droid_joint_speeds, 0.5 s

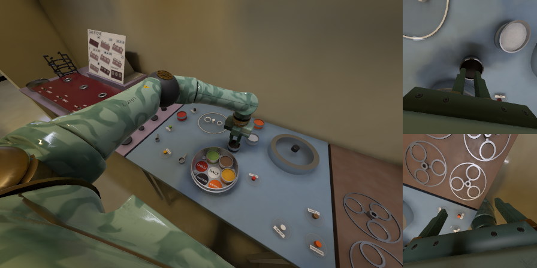R joints 117 88 -115 126 -125 106 -121, 339 -400 178, -1 0 -100, -82 -58 1, 110. L joints 92 15 -109 66 119 -84 74, 560 112 66, 0 1 -100, 0 -100 -1, 20. Torso joints 361. Base. Camera 127 40 557, 59 34 -73, 50 -87 0

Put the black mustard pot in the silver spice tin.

[0.00, 0.00, 0.00, 0.00, 0.00, 0.00, 0.00, 0.00, -0.04, -0.04, 0.01, -0.09, 0.00, 0.00, -0.04, 0.81, 0.000, 0.000, 0.000, 0.000]
